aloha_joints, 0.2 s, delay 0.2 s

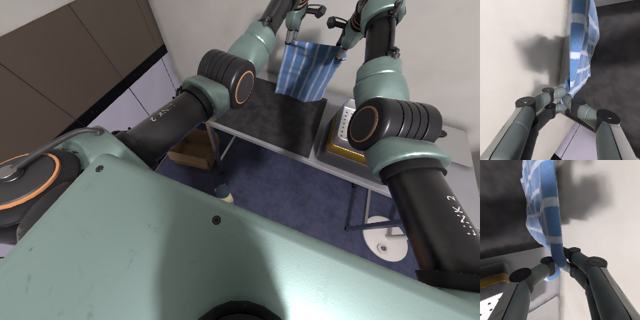R joints 77 -15 34 -10 -77 13, 814 -80 1088, 57 2 -82, 82 -1 57, 0, tips 0 -4 145, 12 2 146, -12 4 147. L joints 78 -14 36 -10 -80 12, 812 100 1109, 57 1 -82, -82 -1 -57, 0, tips 0 11 143, 12 1 145, -12 5 144. Torso joints 685. Base. Camera 115 24 1426, 42 17 -89, 37 -93 0
[1.369, -0.237, 0.623, -0.178, -1.404, 0.203, 0.00, 0.000, 0.011, 0.143, 0.012, 0.001, 0.145, -0.012, 0.005, 0.144, 1.348, -0.259, 0.592, -0.177, -1.345, 0.230, 0.00, 0.000, -0.004, 0.145, 0.012, 0.002, 0.146, -0.012, 0.004, 0.147, 0.685, 0.000, 0.000, 0.000]

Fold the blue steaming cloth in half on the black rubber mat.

[1.277, -0.243, 0.711, -0.186, -1.475, 0.193, 0.00, 0.000, -0.009, 0.131, 0.012, 0.019, 0.134, -0.012, 0.019, 0.135, 1.278, -0.270, 0.640, -0.197, -1.409, 0.214, 0.00, 0.000, 0.022, 0.127, 0.012, -0.017, 0.134, -0.012, -0.020, 0.134, 0.685, 0.000, 0.000, 0.000]
